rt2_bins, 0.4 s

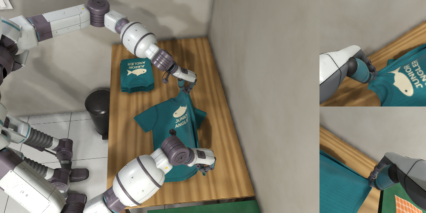R 869 -271 124, 2 0 -100, 100 -1 2, 0, tips 22 49 154, 31 66 156, 4 59 152. L 869 155 125, 4 -1 -100, -100 -1 -4, 0, tips 20 -51 153, 30 -60 154, 3 -60 154. Base. Camera 684 -688 1181, 2 58 -81, 100 -9 -3

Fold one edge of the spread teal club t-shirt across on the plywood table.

0 128 128 135 128 128 128 255 128 128 128 128 128 128 128 128 128 128 128 135 128 128 128 255 128 128 128 128 128 128 128 128 128 128 128 128
